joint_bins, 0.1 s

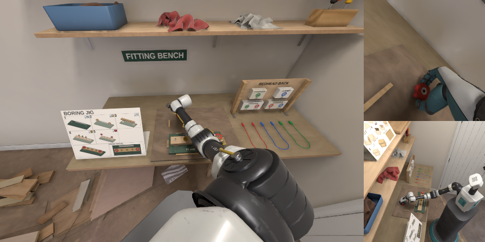R joints 34 26 55 12 -55 16, 578 -509 50, 0 0 -100, 89 -46 0, 41, tips 15 18 124, 24 74 125, 6 74 125, -10 40 62, -21 40 56. Torso joints 446. Base. Head -42 46. Camera 53 -60 699, 51 -46 -73, -68 -74 0

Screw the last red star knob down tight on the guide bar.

116 133 154 138 116 124 70 128 128 128 128 128 128 128 128 128 128 128 127 128 128 127 128 128 128 128 128 128
